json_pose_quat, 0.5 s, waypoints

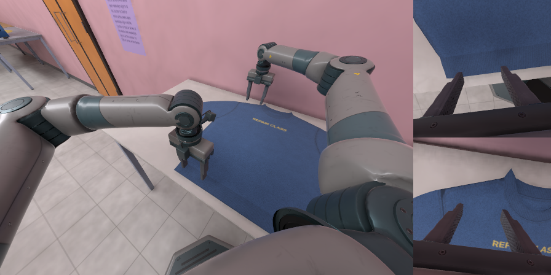R 688 -603 862, 3 -5 -100, -85 -52 0, 75. L 387 -101 865, 0 0 -100, -85 -53 -1, 75. Base. Head -24 46. Camera 129 -37 1304, 63 -28 -72, -41 -91 0
{"right": {"position": [0.688, -0.603, 0.862], "rotation": [0.015, 0.871, -0.490, 0.027], "gripper": 0.075}, "left": {"position": [0.387, -0.101, 0.865], "rotation": [0.003, -0.876, 0.483, -0.001], "gripper": 0.075}, "base": [0.000, 0.000, 0.000], "head": [-0.421, 0.798]}

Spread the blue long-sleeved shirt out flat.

{"right": {"position": [0.706, -0.619, 0.829], "rotation": [0.018, 0.871, -0.490, 0.030]}, "left": {"position": [0.383, -0.108, 0.828], "rotation": [0.003, -0.873, 0.488, 0.000]}}
